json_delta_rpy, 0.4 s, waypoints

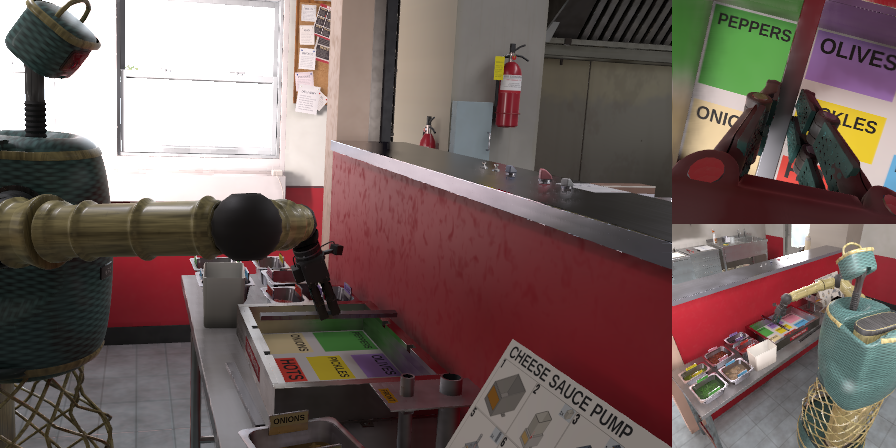R 660 201 123, 30 27 -91, 33 -93 -17, 19. Camera 825 -1534 630, -9 98 -17, 99 9 4

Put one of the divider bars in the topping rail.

{"arm": {"position": {"x": -8.0, "y": -3.5, "z": 1.1}, "rotation": {"roll": 0.3, "pitch": -0.1, "yaw": 0.1}, "grip": 0.00}}
